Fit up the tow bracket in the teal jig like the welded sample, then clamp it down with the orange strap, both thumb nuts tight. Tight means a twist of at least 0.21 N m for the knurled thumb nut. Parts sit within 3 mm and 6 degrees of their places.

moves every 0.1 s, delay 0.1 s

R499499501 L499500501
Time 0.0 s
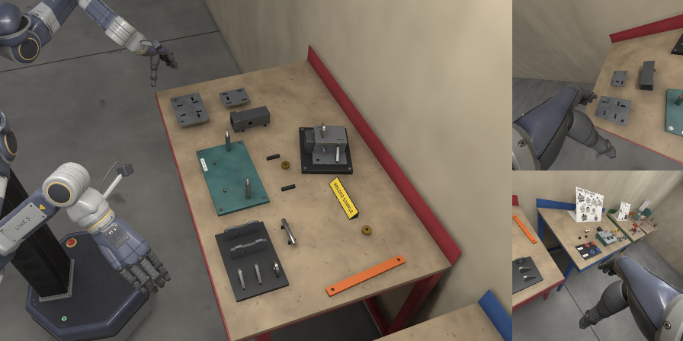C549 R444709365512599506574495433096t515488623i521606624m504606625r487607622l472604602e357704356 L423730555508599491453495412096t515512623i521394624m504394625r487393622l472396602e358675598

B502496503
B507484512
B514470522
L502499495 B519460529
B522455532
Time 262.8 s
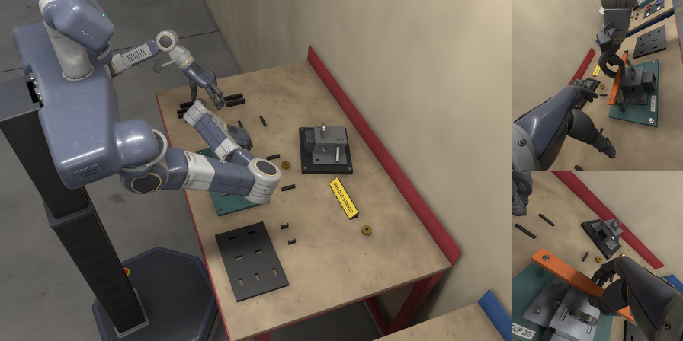C549 R486770501501600497594500533020t515528624i524563626m506564625r490543556l478542551e504719428 L458751544515598491415517551096t515512623i524395624m506394625r490460566l478461560e359734555

R499505499t502517495i498491497m500493497e500501499
Rt500506499i499497499m500498499
Rt500499500i500501500m500501500
R500500499t500498500i500502500m500502500
Rt500497500i500503500m500503500
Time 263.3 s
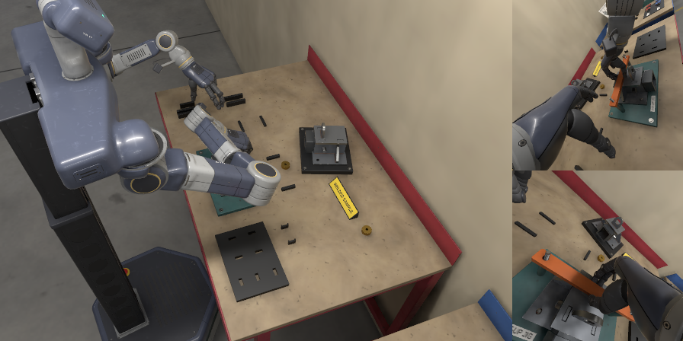C549 R486773501501600499594500533024t515526625i524565626m506565626r490543556l478542551e504719428 L458751544515598491415517551096t515512623i524395624m506394625r490460566l478461560e359734555

Rt500496500i500504500m500504500
Rt500494500i500508500m500507500r500498504l500499504
Rt500497500r500499504l500499503
Rr500498507l501498506
Rl500499503
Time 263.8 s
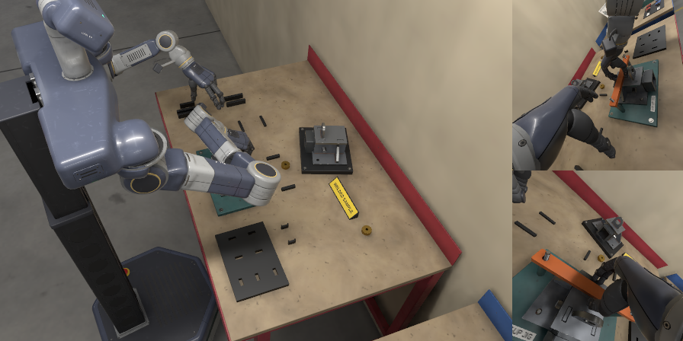C549 R486773501501600499594500533036t515520625i524572626m506572625r490541559l478541553e504719428 L458751544515598491415517551096t515512623i524395624m506394625r490460566l478461560e359734555

R499499499r500500504l500500503
R500495499i500500499r500500502l500500502
R501490499r500500502
R503482499i500499500
R506475499t500496500i500504500m500504500r500500502l501500501
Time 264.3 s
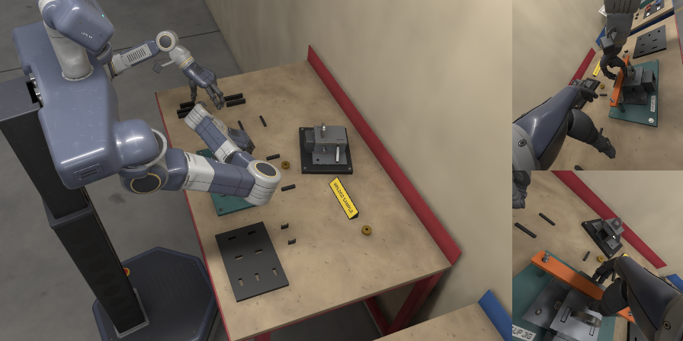C549 R486770501500600499594500533037t515521625i524573625m506573625r490541565l478540558e504718428 L458751544515598491415517551096t515512623i524395624m506394625r490460566l478461560e359734555

R512474496e508485494
R520478491 L501500498500499500500t500493502i500507502m500504500
R529489484 L506502495500496501500t500485502i500516502m500512500
R537501477m500501500 L514504491500492501500t500486501i500515501
R540507474l500499501e503496456 L526508485500485502500i500510500m500512500
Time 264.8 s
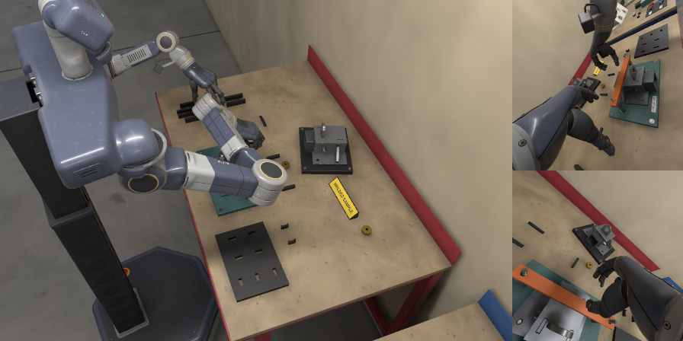C549 R497760497500600499594500533045t515517625i524577625m506577626r490541566l479540559e508713416 L460752544514599491413517547084t515503625i524406626m506402625r490460566l478461560e361735555

R541509473501500500500e500495457 L535511480500479503500i500509499m500512500
R542509473e497496459 L540512478500477502500i500510500m500512500
R541509474e495496462 L542513477500476502500t500499498i500510500m500512500
R541509474e494496466 L542514477500475503500t500491500i500505500m500505500
R541509473e493496470 L542514477500474503500t500489500i500503500m500505500
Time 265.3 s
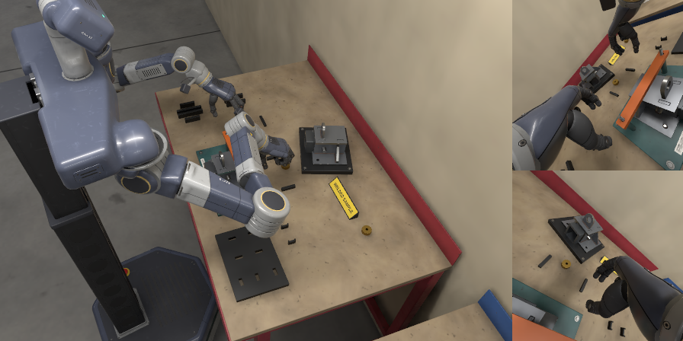C549 R521766483500600499594500533045t515517625i524577625m506577626r490541566l479539560e507710394 L481759533511599496401511508059t515495624i524421626m506420626r490460566l478461560e382740556

R540509473e492497474 L543514477500474502500t500497500i500502500
R541509474e492498477 L543514478500475502500t501490499i499507499m500508498r500500499l500500498
R541509474e494496482 L542514478501475503500t500497500i500500499m500501500r500500501l501500500
R540508474e495496485 L542514478501475503500t500489499i500504499m500504499r500500499l501500499
R540508474501500500500e496496489 L542514478500475502500t500501500i501496501m500497501r500500501l500500501
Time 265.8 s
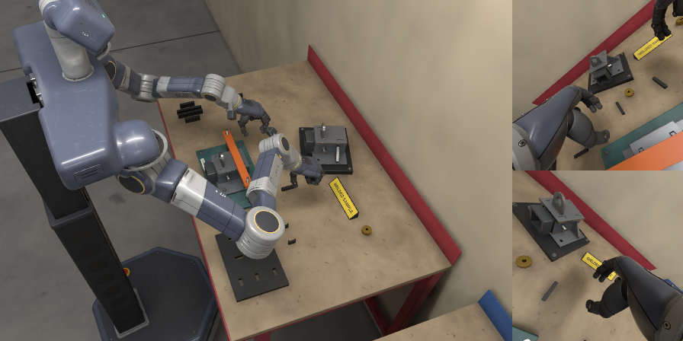C549 R543771470500600499594500533045t515517625i524577625m506577626r490541566l479539560e504709383 L503767522506600499406505465042t515483624i523427625m506426624r490460565l479461559e409742550

R540509474 L541516479500475502500
R540509474 L537519481500477502500
R540508475 L531521483500481502500i500499500
R540508475e503498504 L521519489500486501500
R539508476e505498508 L512513494500492500500
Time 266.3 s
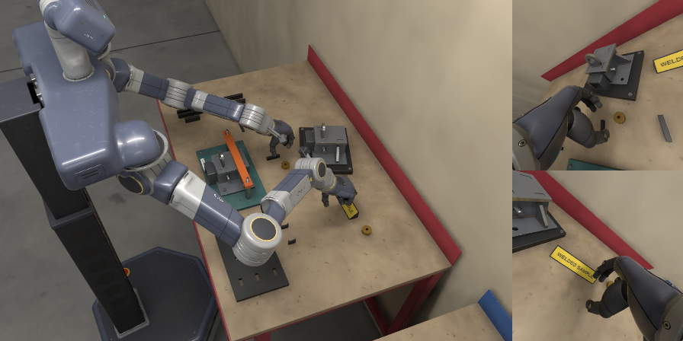C549 R566776455500600500594500533045t515517625i524577625m506577626r490541566l479539560e502708379 L524777511500600500429500429045t515484624i524423626m506423625r490460566l478461560e437734533

R538507477e505502511 L505506498500496500500
R535507478e505503513
R527506483
R517503489
R506501495
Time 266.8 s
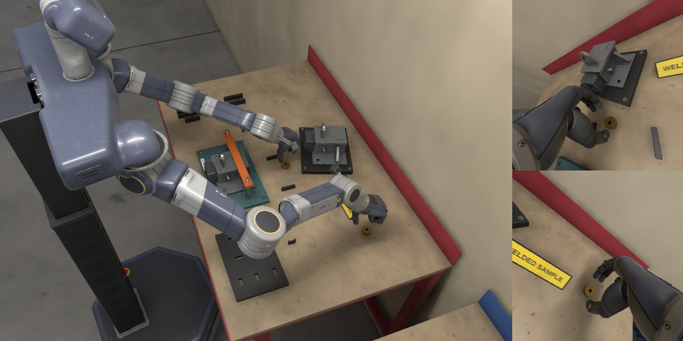C549 R588781442500600500594500533045t515517625i524577625m506577626r490541566l479539560e504708385 L528781510500600500435500424046t515484624i524423626m506423625r490460566l478461560e441732528

hold
hold
hold
R499499500
L499500501
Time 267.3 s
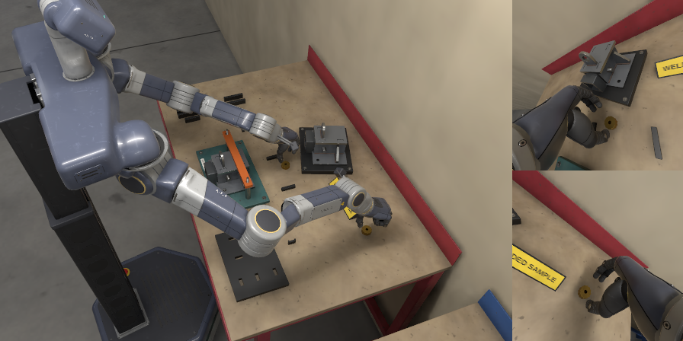C549 R589781441500600500594500533045t515517625i524577625m506577626r490541566l479539560e504709385 L528781510500600500435500424046t515484624i524423626m506423625r490460566l478461560e441732528

L499500502
hold
hold
hold
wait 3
R498503501 L498503500
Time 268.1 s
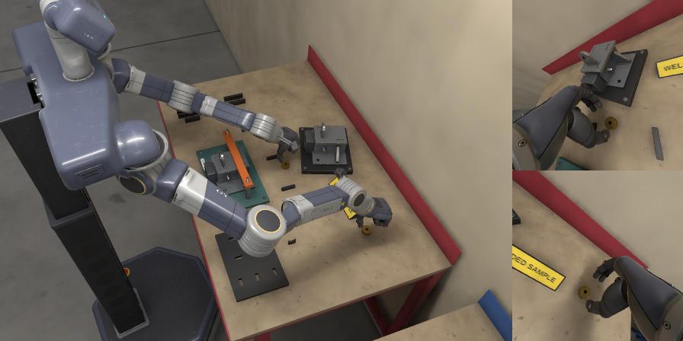C549 R589781441500600500594500533045t515517625i524577625m506577626r490541566l479539560e504709385 L528781510500600500435500424046t515484624i524423626m506423625r490460566l478461560e441732528

R498508501 L498508500
R498514502 L498515500
R498518502 L498519500
R498518501 L498519500
R499515500 L498516500
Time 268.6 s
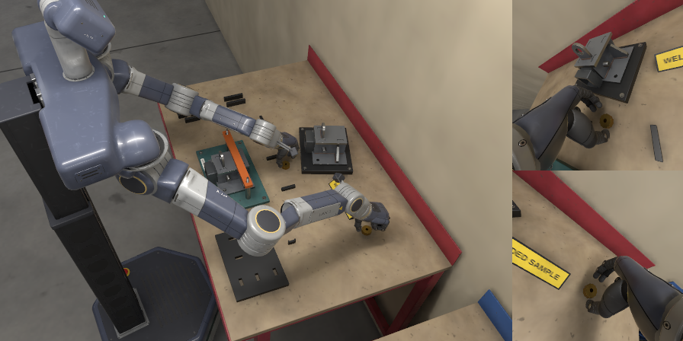C549 R589789442500600500594500533045t515517625i524577625m506577626r490541566l479539560e504712388 L528789510499600500435500424046t515484624i524423626m506423625r490460566l478461560e440734527

R498510500 L498511500
R498505500 L498506501
L499502500
hold
hold
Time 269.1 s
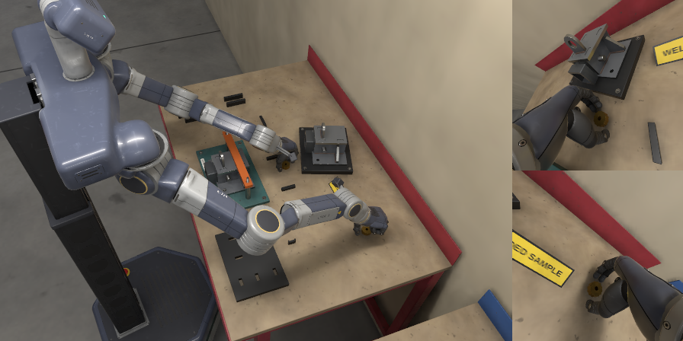C549 R589793442500600500594500533045t515517625i524577625m506577626r490541566l479539560e504715390 L528793510500600500435500424046t515484624i524423626m506423625r490460566l478461560e439735526

Rt500505500i500496500m500495500 Lt500495500i500505500m500504500
Rt500506500 Li500506500m500505500
Ri500495500m500494500 Lt500495500i500506500m500505500
Rt500505500i500496501m500494500 Lt500496500i500506500m500505500
Rt500505500i500496501m500494500 Lt500496500i500506500m500505500
Rt500505500i500495500m500494500 Lt499496500i500506500m500505500
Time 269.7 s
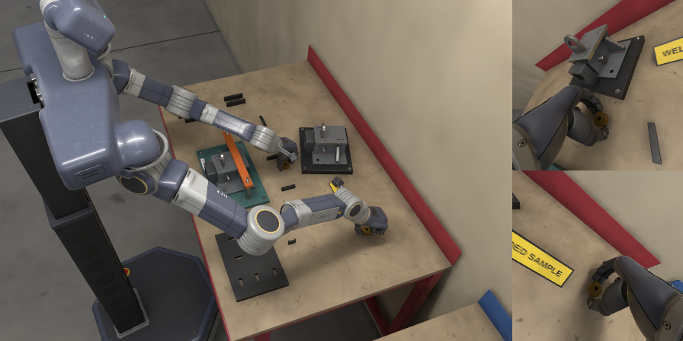C549 R589793442500600500594500533033t515523625i524572625m506571626r490541566l479539560e504715390 L528793510500600500435500424034t516478624i524430626m506429625r490460566l478461560e440735526

Rt500505500i500493500m500494500 Lt499496500i500506500m500505500
Rt500500499i500493499m500499499 Lt500496500i500506500m500505500
Ri500496499m500500499 Lt500501500i500501500m500506500
Rt501510498i499497499m500495498r500500499l500501499 Lt501493498i499504498m500503498r500500499
Rt501517497i499496499m500492498r500500497l501500497 Lt501485496i498507497m500505497r500500497l500500497
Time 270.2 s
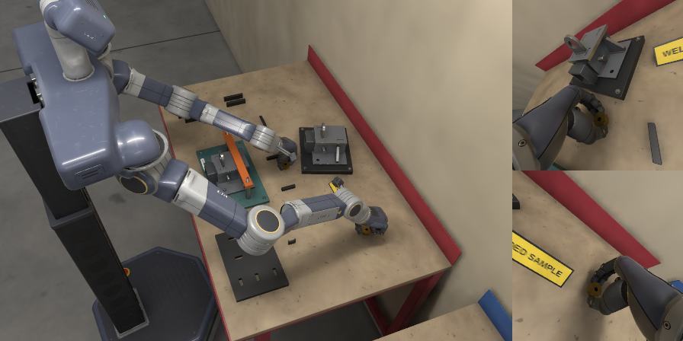C549 R589793442500600500594500533027t515524624i524565626m506567625r490541566l479539560e504715390 L528793510500600500435500424025t515476625i525436626m506435626r490460566l478461560e440735526

Rt501512498i499498499m500495499 Lt501484496l501500497
Rt501512497i499495499m500494498r500500497l501500497 Lr500500497
Rt501514496i499494498m499493497r500500497l501500497 Lr500500497l501499498
Ri499493498m499492497 Lt502487497l501500498
Rr500500497l500500498 Lr500500497l500500498
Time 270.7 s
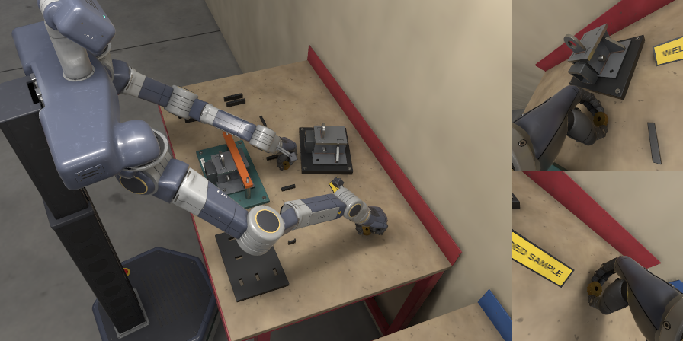C549 R589793442500600500594500533024t515527624i524565625m506566625r491540562l480539555e504715390 L528793510500600500435500424024t515475624i524436625m506435625r491460562l479460556e440735526

Rr499500497l500500498 Lr499500497l500500498
Rl500500498
Rr500501497l500501498 Lt501486497r500499497l500499498
R498499501
R497498502 Li499508498m500506498r500499498l500499498
Rr499501499l500501499 Lt501486497r499499499
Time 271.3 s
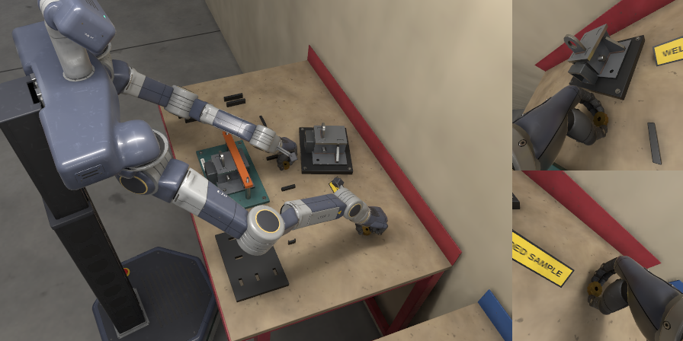C549 R589793442500600500594500533023t515527624i524565625m506566625r490541557l479540552e504715390 L528793510500600500435500424024t515474624i524436625m506435625r490459557l479459552e440735526

Lr499499499l500499499
Lr500498499
Rr500501499l500501499
R498497501 L498498501
R497494501 L498495501
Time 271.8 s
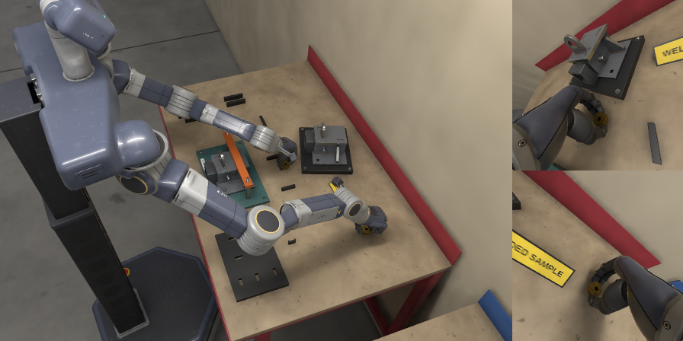C549 R589793442500600500594500533023t515527624i524565625m506566625r490542557l478541551e504715390 L528793510500600500435500424024t514474624i524436625m506435625r490457556l478458551e440735526

R497486501e503491497 L498487500e503495505
R497475501 L499475500e504492507
R494467504500497500500t501515496m500492497 L495467503e501494509
R486466508500491500500t501517496i499492498m500491497 L488465507500501500500t502484495m500507497e495497514
R475470513500483500500t501519495m500490496 L479467512500503500500t503482495i498509497m500508497e488502520
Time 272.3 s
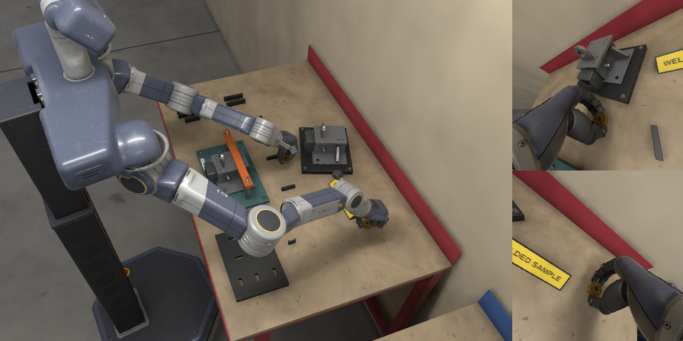C549 R588784443500600500594500535023t515527624i524565625m506566625r490542556l478542550e504710386 L527784510500600500435500424024t514474624i524436625m506435625r490457556l478458551e440733529

R465477518500475500500i498491498 L469472517500504500500t503481495i498510497e479507524
R459482522500470500500m500489496 L462476520500505500500t502482495
R457485524501469501500t502519494 L460478522500505501500
R456486524501468501500 L460479522500505501500
R457486524500468500500 L461479521500505501500e469507519
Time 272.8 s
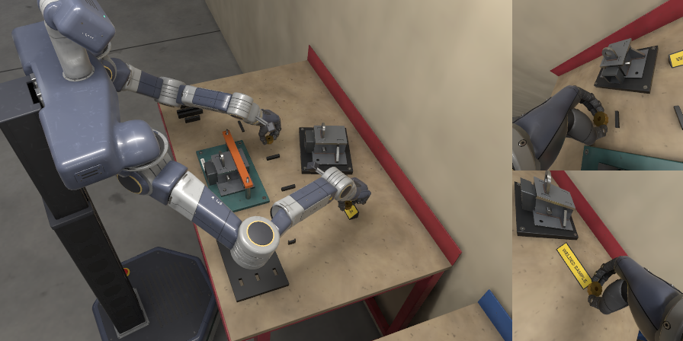C549 R569772453500600500568500574023t515527624i523565626m506566625r490542556l478542550e500707376 L510768520500600500430500429023t515474624i524436626m506435625r490457556l478458551e427738541

R457486524500468500500 L461479521500505501500e469505517
R456486524501468501500 L462479521500505500500e469505514
R456486525501468501500 L467482518500504500500
R456486525500467501500e508499513 L476488513500503501500
R456487524500467501500e511496517 L486493508500502501500
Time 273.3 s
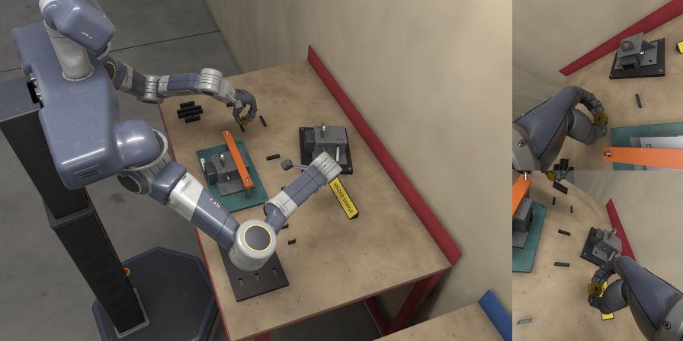C549 R545764466500600500513500599023t515527624i523565626m506566625r490542556l478542550e500709376 L490757530501600500424501436023t515474624i524436626m506435625r490457556l478458551e409742549

R457487524500468500500
R458486523500469500500
R458486522500470501500
R464488519500474501500e511495525
R474492514500482501500e508495519 L498499500
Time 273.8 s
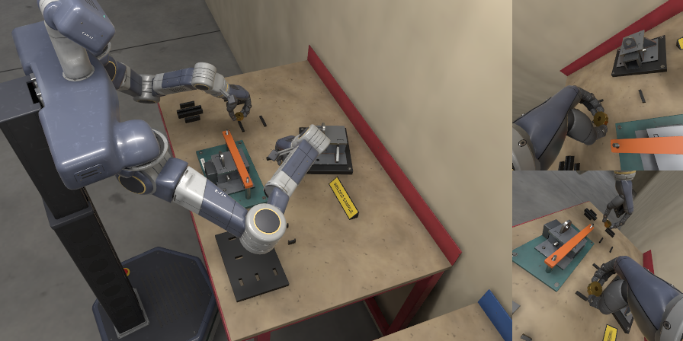C549 R522757479500600500453500588023t515527624i523565626m506566625r490542556l478542550e505707387 L487755532500600500422500437023t515474624i524436626m506435625r490457556l478458551e406742550

R485495508500489500500e505497513
R493497503
R498499500
hold
hold
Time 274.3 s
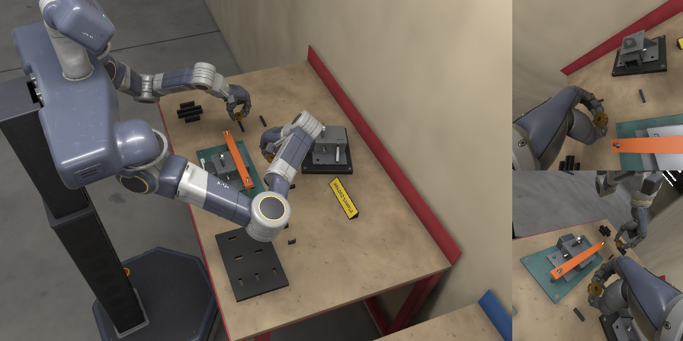C549 R514755483500600500437500578023t515527624i523565626m506566625r490542556l478542550e508706392 L487755533500600500422500437023t515474624i524436626m506435625r490457556l478458551e406742550

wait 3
R499500499
hold
hold
R499499500
hold
Rt501519495i499491497m500489495 B495507492
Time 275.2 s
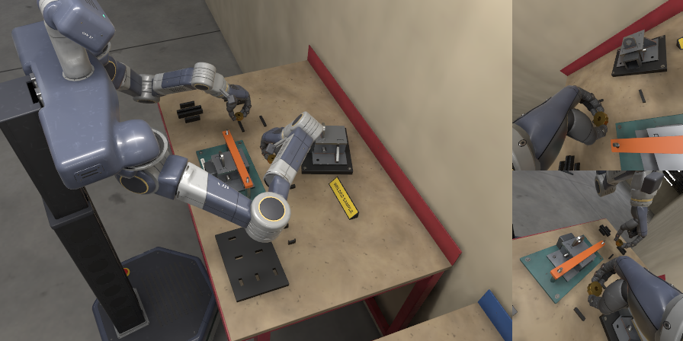C549 R515755483500600500437500578023t515527624i523565626m506566625r490542556l478542550e508706392 L487755532500600500422500437023t515474624i524436626m506435625r490457556l478458551e406742550

B486518479
B478530466
B473537459
B473538458
B477531465
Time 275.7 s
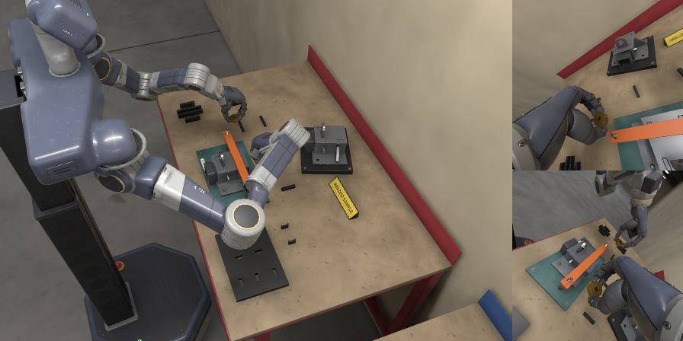C549 R504755477500600500445500583023t514527625i524564625m506565625r490542556l478542550e489706388 L481755529500600500417500444023t515474624i524436626m506435625r490457556l478458551e402742555

B485520477
hold
hold
hold
hold
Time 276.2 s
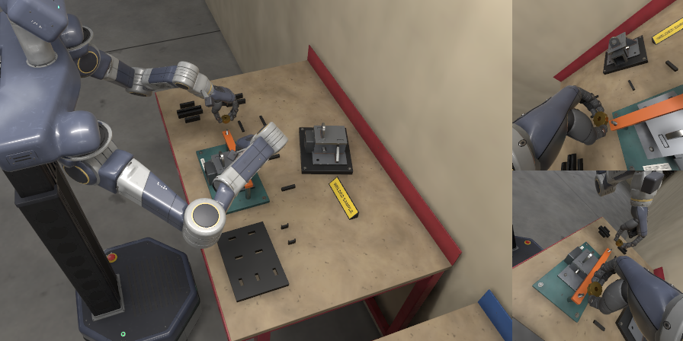C549 R496755475500600500451500587023t514527625i524564625m506565625r490542556l478542550e474706387 L476756529500600500413500451023t515474624i524436626m506435625r490457556l478458551e400742559

hold
hold
R498499501500500500500
hold
hold
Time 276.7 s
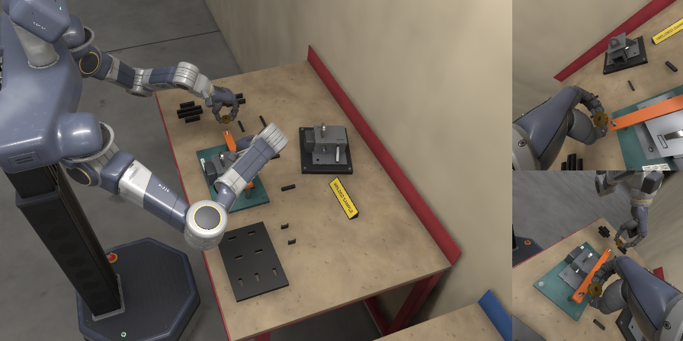C549 R495755475500600500451500587023t514527625i524564625m506565625r490542556l478542550e474706387 L476755528500600500413500451023t515474624i524436626m506435625r490457556l478458551e400742559

hold
R498504499 L498504500
R497509499 L497509499
R497512498 L497511499
R498511498 L498511499
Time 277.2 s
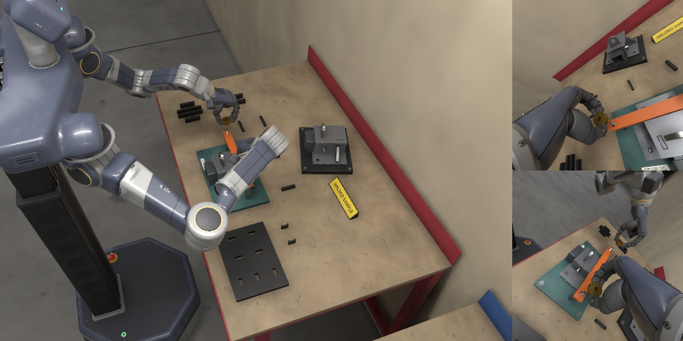C549 R495757474500600500451500587023t514527625i524564625m506565625r490542556l478542550e473707386 L476758528500600500413500451023t515474624i524436626m506435625r490457556l478458551e399743558

R499506499 L499506500
R498501500500500499500
R498500500
hold
Rt503520494m500490496
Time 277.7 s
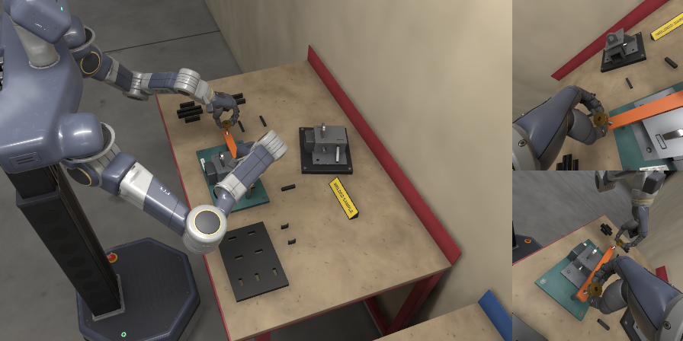C549 R495761474500600500451500587023t514527625i524564625m506565625r490542556l478542550e472709386 L476761528500600500413500451023t515474624i524436626m506435625r490457556l478458551e397745557

hold
hold
hold
hold
hold
hold
